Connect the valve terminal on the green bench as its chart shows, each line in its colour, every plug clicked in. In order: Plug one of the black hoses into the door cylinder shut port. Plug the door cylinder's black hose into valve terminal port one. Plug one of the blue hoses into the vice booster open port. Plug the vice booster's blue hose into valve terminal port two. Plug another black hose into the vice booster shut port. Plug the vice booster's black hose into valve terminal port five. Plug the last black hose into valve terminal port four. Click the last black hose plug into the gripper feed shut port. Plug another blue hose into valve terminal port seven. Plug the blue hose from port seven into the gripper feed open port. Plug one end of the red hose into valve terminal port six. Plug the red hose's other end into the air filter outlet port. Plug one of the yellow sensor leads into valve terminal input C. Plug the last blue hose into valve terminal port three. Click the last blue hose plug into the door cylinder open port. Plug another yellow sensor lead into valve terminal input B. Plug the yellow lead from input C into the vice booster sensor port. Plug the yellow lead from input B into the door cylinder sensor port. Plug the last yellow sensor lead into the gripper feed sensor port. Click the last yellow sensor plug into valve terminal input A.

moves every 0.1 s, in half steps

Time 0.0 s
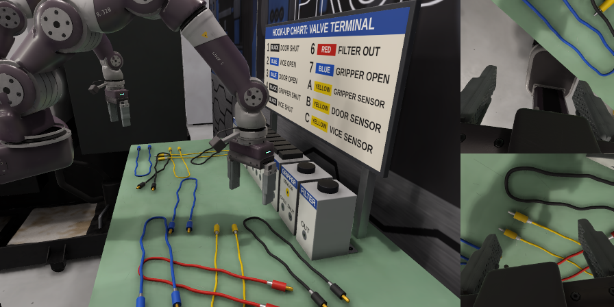C520 R511584405499600500570500428094e462477404 L394573531500600499569500428094e364459504

R497498499 L497498499
R489492512502500499500 L501490504502500496500
R476482533504500495500 L505476511509500492500
R463470556506500491500 L511460519516500484500
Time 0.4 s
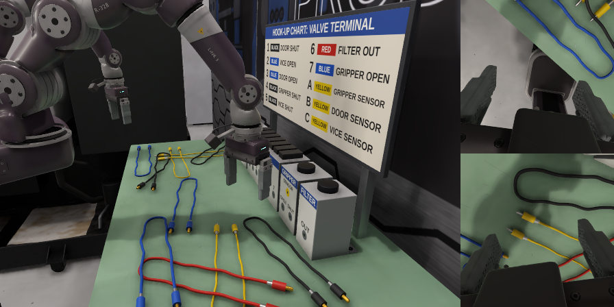C520 R508582410502600502570500428094e460475406 L396570533504600504569500428094e363457503

R450460577508500490500 L515446526520500479500
R443456587510500491500 L518438531522500476500
R440456591510500491500 L520436533524500474500
R443456591510500491500 L516444528520500479500
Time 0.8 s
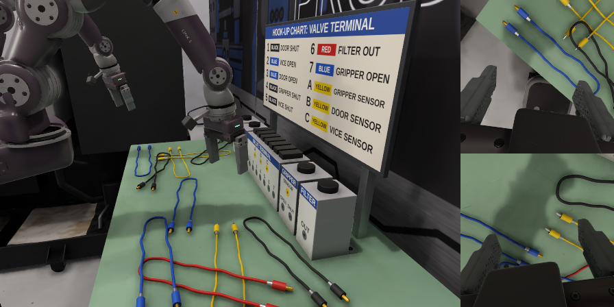C520 R497574428510599508570499428094e450464413 L400557539521596520569500428094e355451496

R443456591512500492500 L513458520514500486500
R443456591512500492500 L508474512509500492500
R443456591510500491500
R443456591512500489500
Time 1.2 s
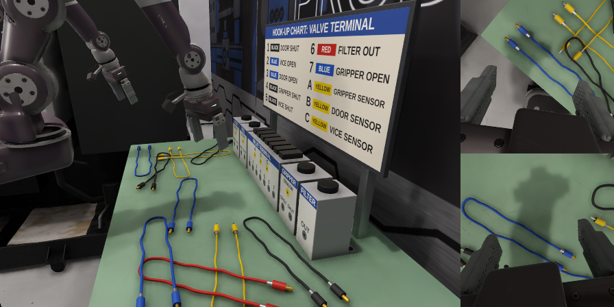C520 R487566444516598514569499428094e436455420 L402553541525594525569500428094e352449493

R442456592513500491500
R440454591512498492500
R442454590510498491500
R452460578510500493500
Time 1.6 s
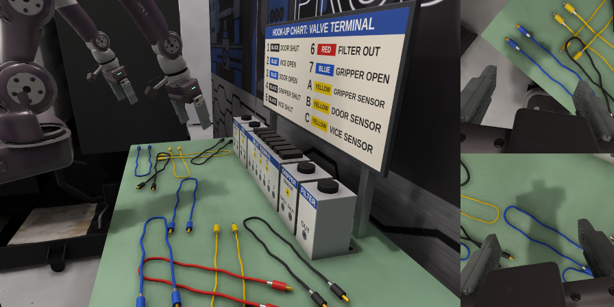C520 R473556465525594522569499428094e424450423 L401553541525594525569500428094e352449493

R463470559508500494500
R476482536 L499498498
hold
hold
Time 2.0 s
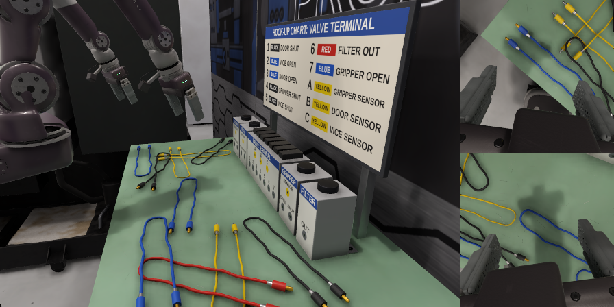C520 R469553471526593524569499428094e419448425 L401553542525594525569500428094e352449493

L499498498502500499500
hold
hold
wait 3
R499496498 L498498497
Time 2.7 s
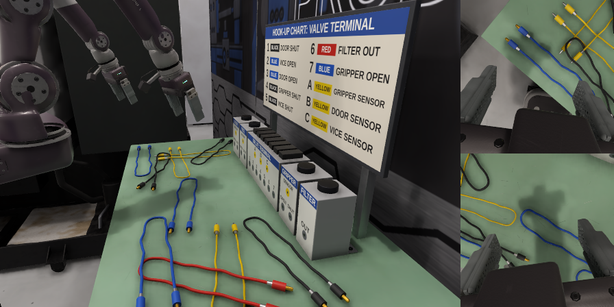C520 R469553471526593524569499428094e419448425 L401553542526593525569500428094e352449493

hold
hold
hold
B501500496
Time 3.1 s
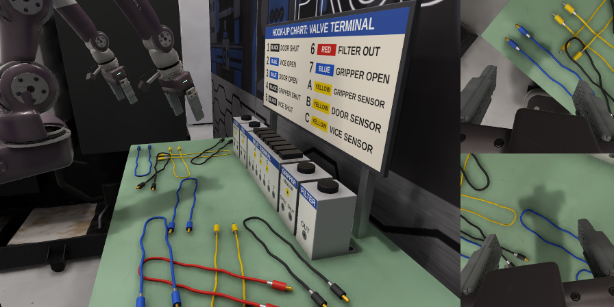C520 R469552471526593524569499428094e419448425 L401553541526593525569500428094e352449493

B503500485
B506500470
R499500498 B509499456
B511499445
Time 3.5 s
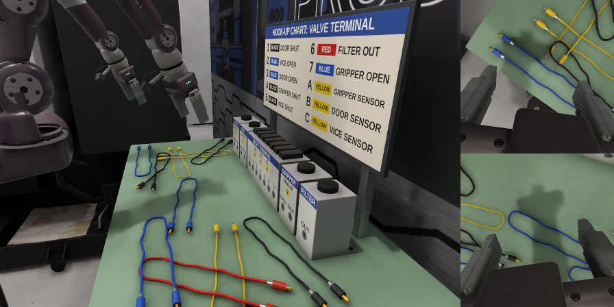C520 R475552461528593522562499421094e421448421 L414553538528593522562500421094e359449494

B513499435
B514499428
B515499425
B514499426
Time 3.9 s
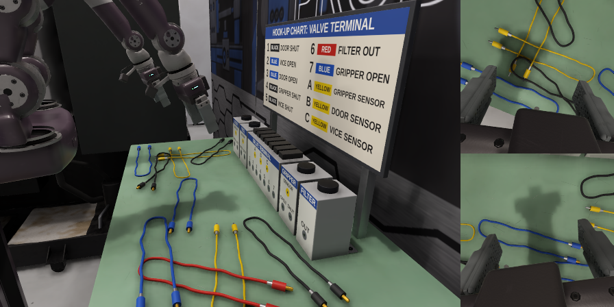C520 R485553439532593515544500410094e423448411 L441553526532593516544500410094e377449495

B514499430
B513499436
B511499446
B508499458
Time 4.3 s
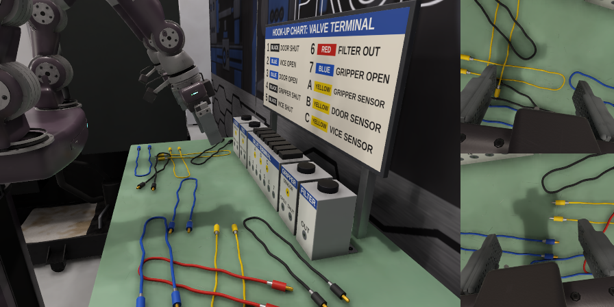C520 R489553418534593509528500404094e422448401 L462553512534593510527500404094e394448492

B505500472
B502500487
hold
hold
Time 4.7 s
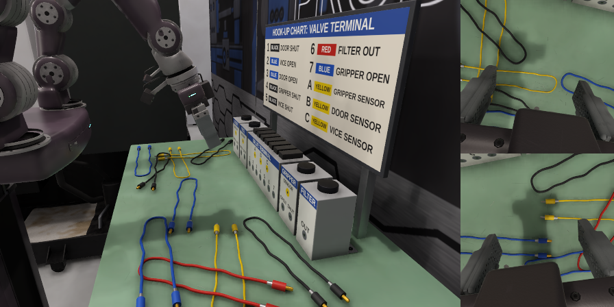C520 R489553414535593508524499403094e422448398 L465553508535593509524500403094e398448491

hold
hold
hold
hold
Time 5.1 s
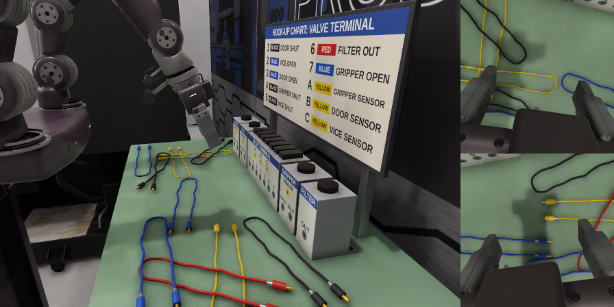C520 R489553414535593508524499403094e422448398 L465553508535593509524500403094e398449491

hold
hold
R497508499e500510500 L497508499e500510500
R500524500e500524500 L499524498e500526500
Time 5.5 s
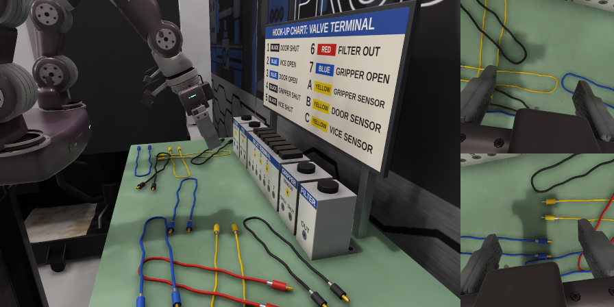C520 R489553414535593508524499403094e422449398 L465553508535593509524500403094e398449491

R500538500e503540501 L500540500e503540501
R497548499e503546501 L498548501e504544502
R497552499e506548501 L497550499e506546501
R497546499e503546501 L497546499e503546501
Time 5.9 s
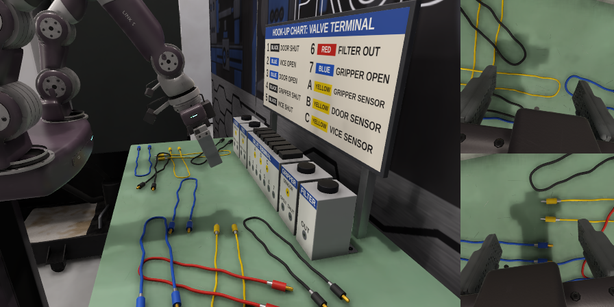C520 R489565414535593508524499403094e423458399 L465565509535593509524500403094e399458492

R497536499e497540499 L497536499e496542498
R497520499e492530498 L497520499e492530498
L497504499
hold
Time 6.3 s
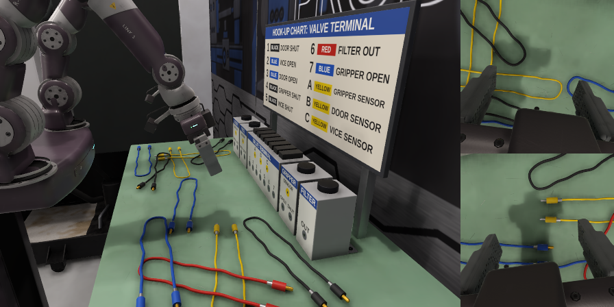C520 R489568414535593508524499403094e422464398 L465568509535593509524500403094e398465491

hold
hold
R497500495500500500460 L501500502500498500466
R485500478499502503460 L507506517500492500500
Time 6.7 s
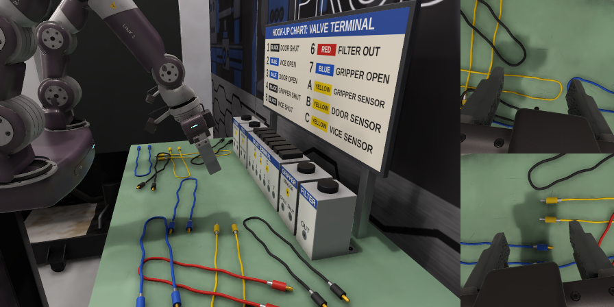C520 R488569413534594508524500403059e422464398 L465569509535593509525500403062e398465491

R473502456499504506460 L516512538497484499500
R461504432497504509476 L529522560496474498500
R452506414497506514500 L537526576496466498500
R449506406497506514500 L541528583496464498500
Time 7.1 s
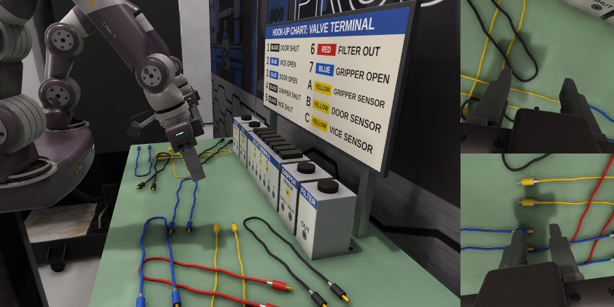C520 R481570398528596506520500402030e419463393 L472574522533594513544497410060e406469497

R445508404496508515500 L540526584496464498500
R445508404496508515500 L540526584498462497500
R445506404496508515500 L541526586498462497500
R445508404496506515500 L541526586498462497500
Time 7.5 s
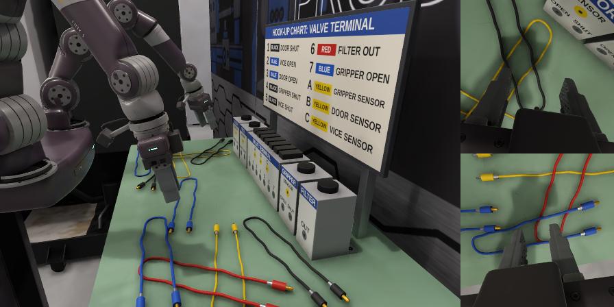C520 R470571379518598503516501401030e415462387 L481580540529594518566494425060e416478506

R445508404496506515500 L541526586497462495500
R447508403497508517500 L541528586498462494500
R447506403497508517500 L540530584499464496500
R445506404496508515500 L539534582499464496500
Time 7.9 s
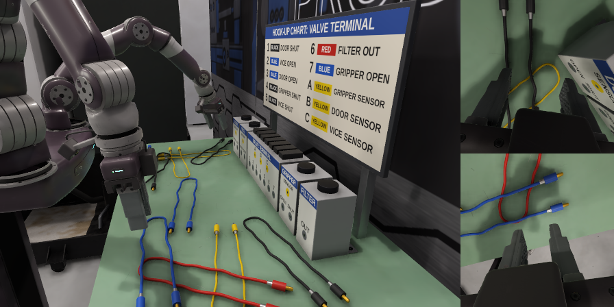C520 R460573359508600502511501401030e415462380 L490587558526594523584491446060e424491515

R447506408496506515500 L536534579499466496500
R457504425496506512500 L529528565499472496500
R469502446497504509500 L520518544501480494500
R481502472497502507500 L510508522502490496500
